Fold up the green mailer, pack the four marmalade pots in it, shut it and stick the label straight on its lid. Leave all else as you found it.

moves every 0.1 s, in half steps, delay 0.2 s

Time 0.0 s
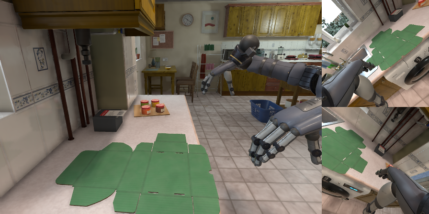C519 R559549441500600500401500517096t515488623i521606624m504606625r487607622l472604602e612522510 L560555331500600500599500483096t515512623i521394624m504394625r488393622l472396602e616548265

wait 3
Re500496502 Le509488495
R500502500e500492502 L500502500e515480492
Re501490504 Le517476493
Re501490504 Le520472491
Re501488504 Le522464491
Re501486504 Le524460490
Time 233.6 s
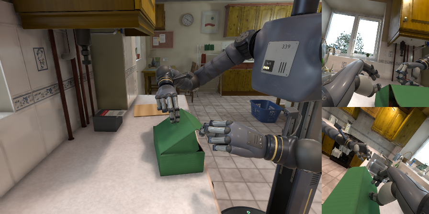C519 R509561398512591459493460409022t514528625i524564626m506565625r490540566l478539560e541551504 L528557361435537566570563533014t515468625i523439626m506439625r490460566l479461560e653565320

L502496498490508507500
Rt501497501 L500494498485512511500
L498492496479516515500
Rt501498500 L498490498477518517500
Rt502498500 L500490498475518517500
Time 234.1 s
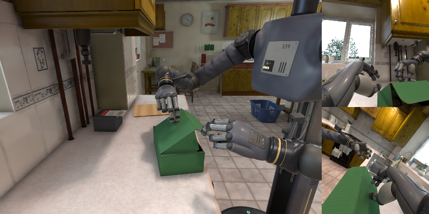C519 R508561398512591459493460409022t514528625i524564626m506565625r490540566l478539560e541551504 L529556360438540567565574516014t515468625i523439626m506439625r490460566l479461560e651572332

L500490500475520517500
L500490498475520517500
Rt502498500 L500492498475518517500
L500494500475518517500
L500494504475520517500
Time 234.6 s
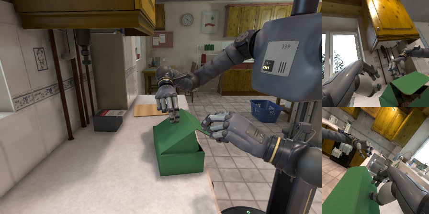C519 R508561398512591459493460409021t514528624i524564626m506565625r490540566l478539560e541551504 L530554360443547568553584487014t515468625i523439626m506439625r490460566l479461560e644573328

L502494508475520517500
L503494514475518515500
Rt502499501 L503494522475518515500e471496484
L504492530475518517500
L506494536473518516500
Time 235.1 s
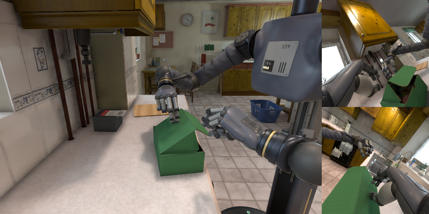C519 R508561398512591459493460409021t515529624i524564626m506565625r490540566l478539560e541551504 L530552363447554565535584458014t515468625i523439626m506439625r490460566l479461560e636571323

L508494541473518516500
L509496543475520517500
L509494549475520515500
L509496551475518515500
L509496553475518517500
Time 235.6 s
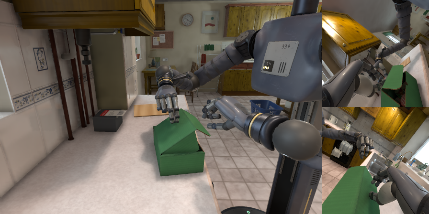C519 R508561398512591459493460409021t515529625i524564626m506565625r490540566l478539560e541551504 L532551374450562560513574434014t515468625i523439626m506439625r490460566l479461560e628569318

L511496553475518517500e462498498
L508496535483512511500
L503498512
Rt502499500
hold
